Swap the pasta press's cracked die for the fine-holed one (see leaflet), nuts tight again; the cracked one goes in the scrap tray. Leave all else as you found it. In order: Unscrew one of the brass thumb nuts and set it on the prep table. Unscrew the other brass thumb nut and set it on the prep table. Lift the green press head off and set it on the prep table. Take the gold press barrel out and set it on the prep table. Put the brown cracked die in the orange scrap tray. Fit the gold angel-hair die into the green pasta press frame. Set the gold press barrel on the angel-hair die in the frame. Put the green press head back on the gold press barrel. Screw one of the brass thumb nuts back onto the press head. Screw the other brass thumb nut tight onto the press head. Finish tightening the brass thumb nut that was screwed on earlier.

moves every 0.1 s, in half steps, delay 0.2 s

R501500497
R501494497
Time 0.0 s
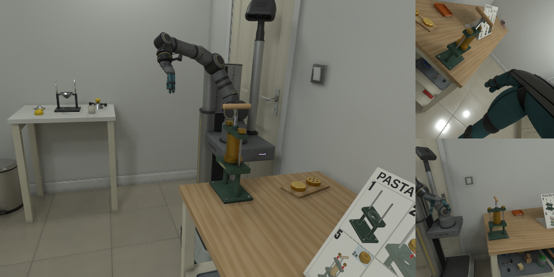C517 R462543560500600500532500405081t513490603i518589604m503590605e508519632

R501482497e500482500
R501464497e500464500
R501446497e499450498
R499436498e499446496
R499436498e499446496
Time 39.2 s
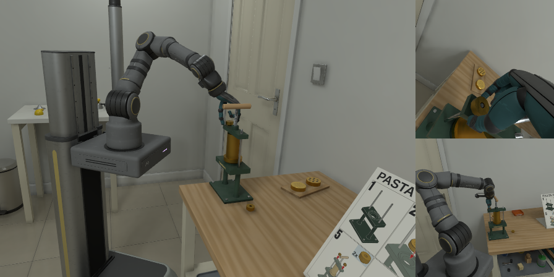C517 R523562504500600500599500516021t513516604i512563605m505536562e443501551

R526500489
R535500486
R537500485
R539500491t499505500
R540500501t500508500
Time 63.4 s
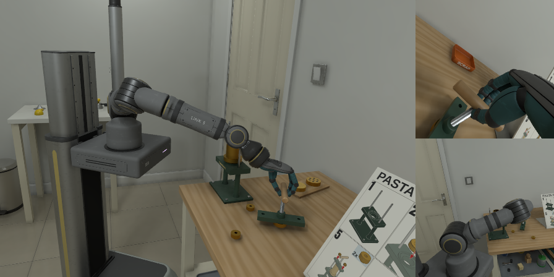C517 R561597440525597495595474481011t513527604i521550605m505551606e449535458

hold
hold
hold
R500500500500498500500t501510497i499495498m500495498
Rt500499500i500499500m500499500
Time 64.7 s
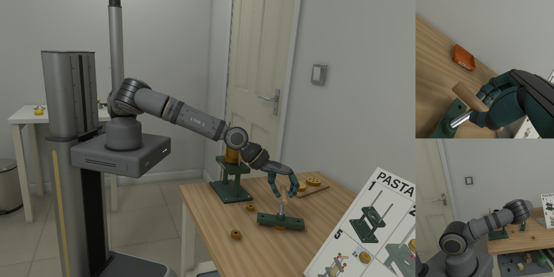C517 R561596440526596495595474481025t513520605i521558606m505558606e450535458

R452406563500476513500t500486499i499514499m500514499
R439416581499470515500m500509499
R431426592498466518500t500495500i500504500
R428430597498464518500t500498500
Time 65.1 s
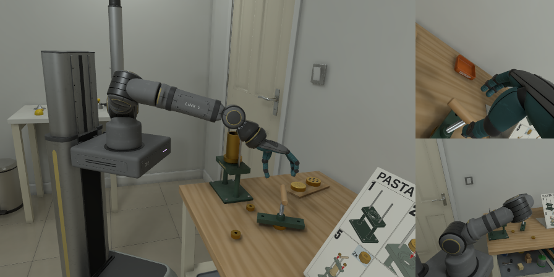C517 R556582446522598497597478490063t513502604i520577605m505577606e444530458

R428432602500466517500
R429436606500470517500
R432438609501476515500
R435442610500478513500
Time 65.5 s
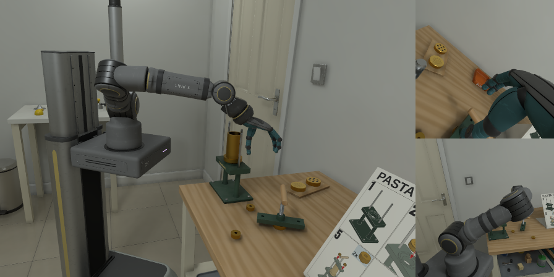C517 R544570462514599499599487508069t512499604i520580606m505580605e435523458

R436450614500476513500
R440464614501472515500e479480512
R452506598501474515500e492496503
R466550573500478513500e502508495
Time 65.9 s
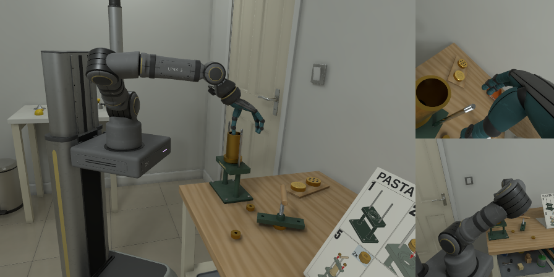C517 R533561479507600500598493521069t512499604i520580606m505580605e428517462

R482574545
R491572522
R496548508
hold
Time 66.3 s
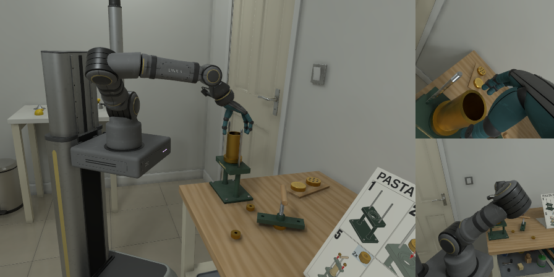C517 R527568491501600500595499532069t512499604i520580606m505580605e427516462

R500510500
hold
hold
hold
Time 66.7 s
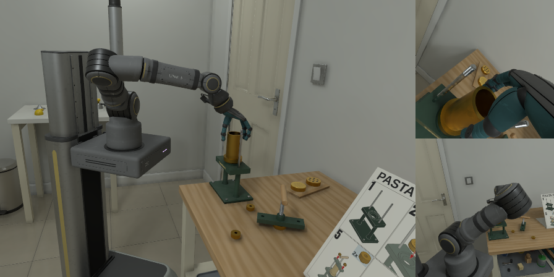C517 R527573492500600500595500532069t512499604i520580606m505580605e427517461

R500498500501498502500t500506500i500496500m500495500
R500498500501496502500
Rt500506500m500495500
R500500500500500500500t500506500i500496500m500495500
R500500500500502500500t500506500m500495500
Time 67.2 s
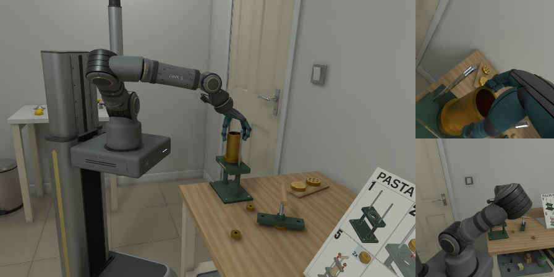C517 R527573492500600500594500533060t513504604i520576606m505576605e428517461

Rt500505500i500496500m500495500
Rt500505500i500496500m500495500
Rt500499500i500496500m500495500
Rt500499500i500496500m500501500
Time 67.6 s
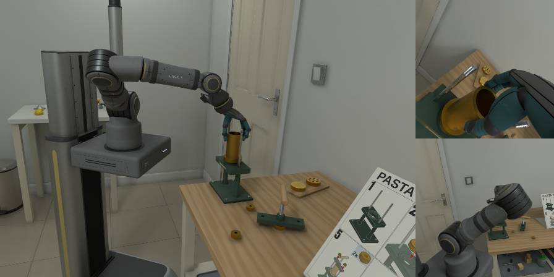C517 R527573492500600500594500533050t513509604i520572606m505570605e428517461

Ri500496500m500501500
Rt500502500i500501500m500499500
Rt501512499i500496499m500493499
Rt501522497i499490499m500489498
Rt502528494i499486498m500486496
hold
Rt503528494i499485498m499485497
R501498502
hold
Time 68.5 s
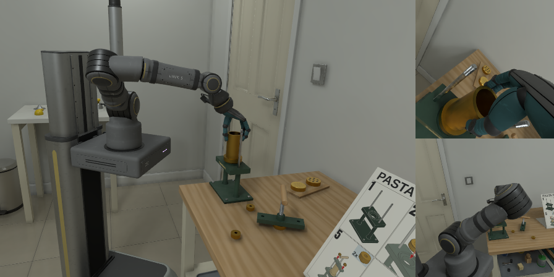C517 R527573492500600500594500533045t512511604i520568605m505568605e428517461

hold
R501480502
R496462499
R470450487
R441456472
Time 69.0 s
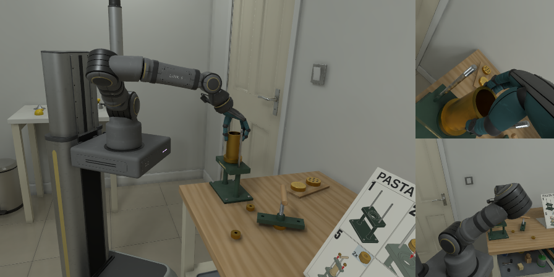C517 R527572492499600500594500533045t512510604i520568605m505567605e428517461

R423478444e415528487
R421504420
R433528399
R448546389
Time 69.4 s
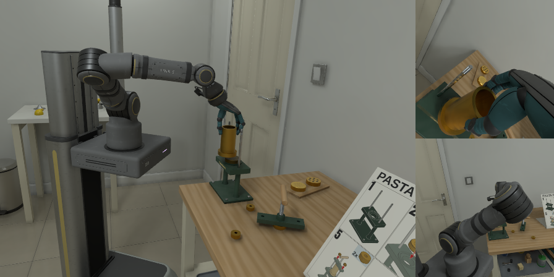C517 R518567487500600500594500533045t513510605i520568605m505567606e416520460

R477558387
R503566389e506538481
R528572393e534534477
R543576398e554524479
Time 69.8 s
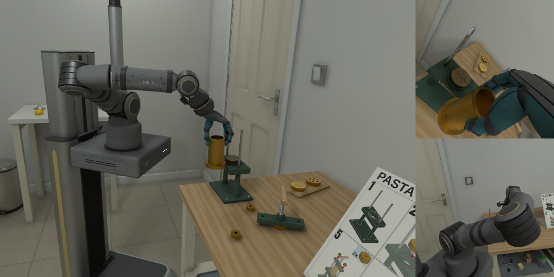C517 R511573471500600501594500533045t513510605i520568605m505567606e409526458

R553582409e567522481
R557588421t501529493e575520484
R546594444e566516489
R532592463e550520491
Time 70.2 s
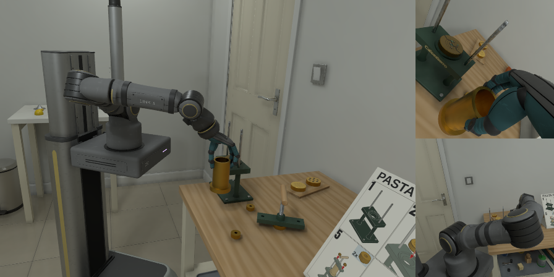C517 R516586455500600501594500533045t513510605i520568605m505567606e416531454

R515574482e532514495
R506550494e518508498
R502526499e509498501
hold
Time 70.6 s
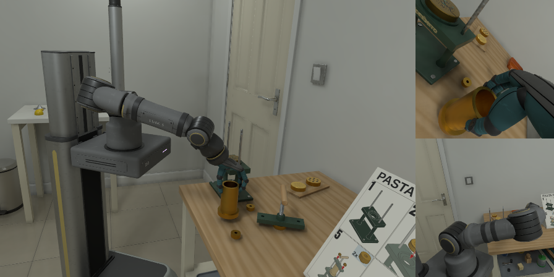C517 R522601447499600501594500533045t512510604i520568605m505567606e425535453

hold
hold
hold
R500496500
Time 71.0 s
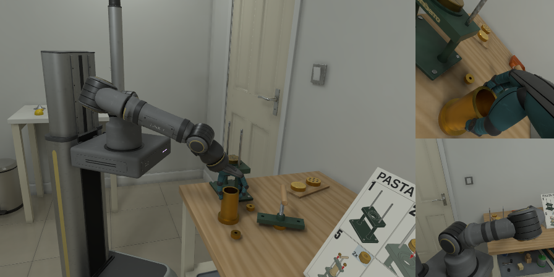C517 R523604447500600500594500533045t512510604i520568605m505567606e426535453

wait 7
R500502500500498500500t501521497i499490499m501490498
Rt500506500i500497500m500497500
Rt500499500i500501500m500501500
R500502500500500500500t500499500i500501500m499501500
Rt500499500i500502500m500502500
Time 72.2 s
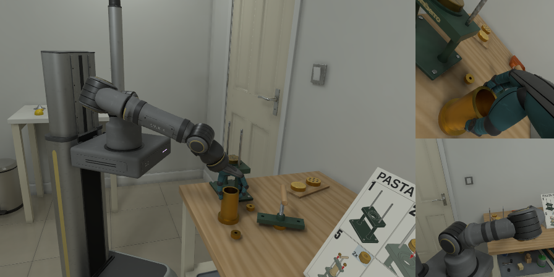C517 R523604447500600500594500533046t512510605i520568606m505568606e426535453

R500498500t500498500i500502500m500502500
R500476500t500494500i500506500m500506500
R499450504t500490500i500511500m500510500
R492422520i500508500
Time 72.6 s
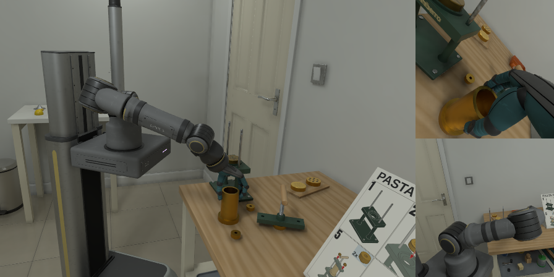C517 R523604447500600500594500533051t512507605i520571606m505571606e426535453

R482410540t500496499m501505499
R468420571t500499500
R457442596
R451460615
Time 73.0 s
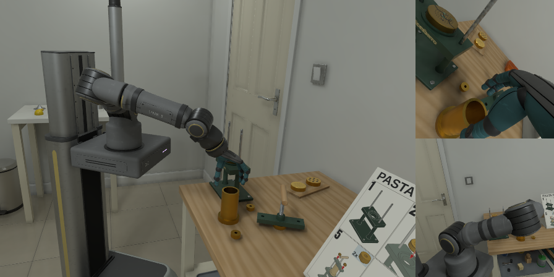C517 R521592450500600500594500533069t512498604i520580606m505580606e424530455

R455468624
R467468628
R487466627
R527472613
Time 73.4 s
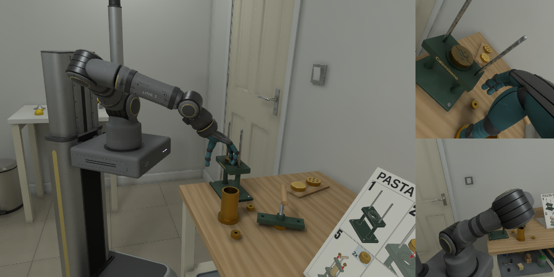C517 R514585468500600500594500533070t512498605i520580606m506580605e415518461

R564482596
R584510576
R581538556
R557556535
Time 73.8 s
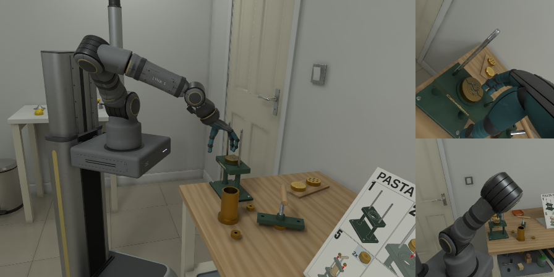C517 R518581486500600500594500533070t512498605i520580606m506580605e419509468

R531560517
R512544504
hold
hold
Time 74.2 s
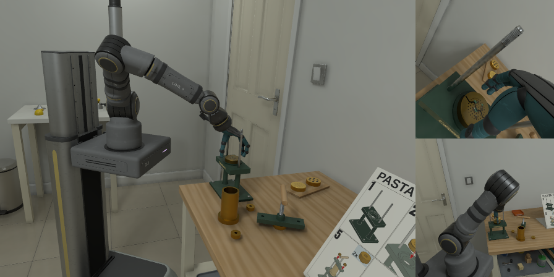C517 R527589492499600500594500533070t512498605i520580606m506580605e433508470

hold
hold
R501500497500498500500t500502500i500498500m500497500
Rt500504500i500496500m500495500
Rm500495500
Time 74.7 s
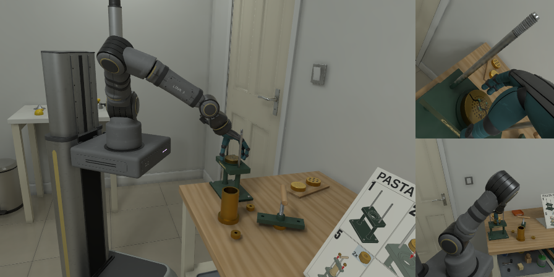C517 R527591492500600500594500533070t512498605i520580606m506580605e434508470

R500500500500502500500t500503500i500496500m500495500
R500500500t500503500i500496500m500495500
Rt500503500i500496500m500495500
Rt500503500i500496500m500495500
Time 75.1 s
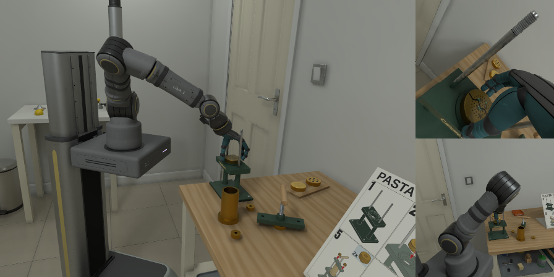C517 R527591492500600500594500534061t512502605i520576606m506575605e434509469

Rt500503500i500496500m499500500
Rt500503500i500496500m500501500
Rt500499500i500495500
Rt500503500i499498500m500497500
Rt501512499i499495499m500493499
Rt501520498i499492499m500490498
